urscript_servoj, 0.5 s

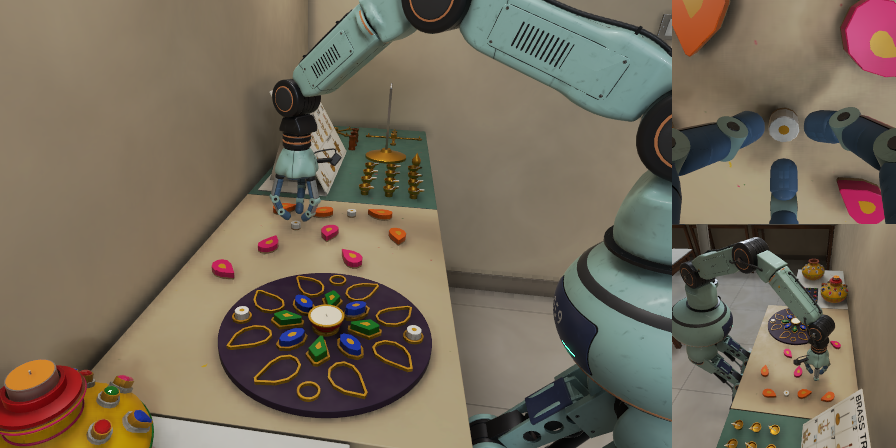R joints 28 54 67 6 52 -121, 534 -300 800, 0 0 -100, 1 100 0, 29, tips 0 -22 146, 20 11 147, -20 11 147. Torso joints 249. Base. Camera 350 611 1209, 10 -90 -43, -99 -12 3
servoj([0.4901, 0.9343, 1.1701, 0.1017, 0.8999, -2.1055])
rq_move(203)
set_thumb([0.000, -0.022, 0.146])
set_index([0.020, 0.011, 0.147])
set_middle([-0.020, 0.011, 0.147])
set_torso([0.249])
set_base([0.000, 0.000, 0.0000])

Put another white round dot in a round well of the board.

servoj([0.4852, 0.9684, 1.1546, 0.1023, 0.8811, -2.1025])
rq_move(204)
set_index([0.019, 0.011, 0.146])
set_middle([-0.019, 0.011, 0.147])
